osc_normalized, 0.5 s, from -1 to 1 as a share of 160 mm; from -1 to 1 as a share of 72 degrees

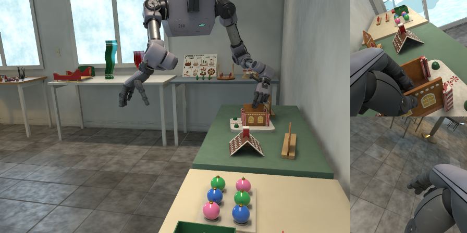R 571 -423 1040, 17 -2 -99, -57 -82 -9, 96, tips 15 -12 123, 26 105 124, 5 106 125, -16 106 122, -40 102 103. L 335 263 908, -5 -34 -94, -90 42 -10, 0, tips 15 -39 124, 21 -54 125, 5 -53 125, -12 -43 56, -28 -40 51. Base. Camera 1756 -551 1299, -94 24 -26, 26 97 -5

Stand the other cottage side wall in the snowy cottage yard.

[0.000, 0.000, 0.000, 0.000, 0.000, 0.000, -1.00, 0.000, 0.000, 0.000, 0.000, 0.000, 0.000, 0.000, 0.000, 0.000, 0.000, 0.000, 0.000, 0.000, 0.000, 0.000, 0.000, 0.001, -0.132, -0.001, 0.001, -0.001, 1.00, 0.000, 0.000, 0.000, 0.000, 0.000, 0.000, 0.000, 0.000, 0.000, 0.000, 0.000, 0.000, 0.000, 0.000, 0.000, 0.000, 0.000, 0.000]
